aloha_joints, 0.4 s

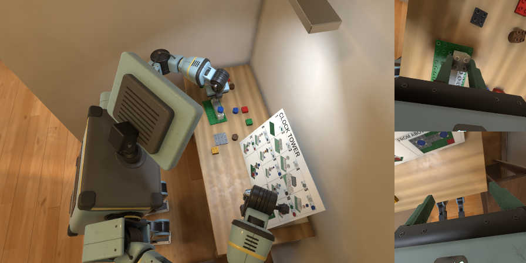R joints 135 43 -87 101 -75 101 -120, 500 -210 204, 0 0 -100, 0 -100 0, 110. L joints 110 66 -78 105 -105 106 -45, 483 432 70, -3 28 -96, 99 14 1, 30. Torso joints 377. Base. Camera 315 -363 1116, 4 49 -87, 99 -13 -3
[1.918, 1.149, -1.361, 1.833, -1.824, 1.842, -0.793, 0.28, 2.364, 0.742, -1.518, 1.755, -1.314, 1.766, -2.098, 1.00, 0.377, 0.000, 0.000, 0.000]

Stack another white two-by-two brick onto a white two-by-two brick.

[1.896, 1.146, -1.369, 1.828, -1.839, 1.816, -0.791, 0.00, 2.364, 0.739, -1.519, 1.751, -1.315, 1.767, -2.098, 1.00, 0.377, 0.000, 0.000, 0.000]
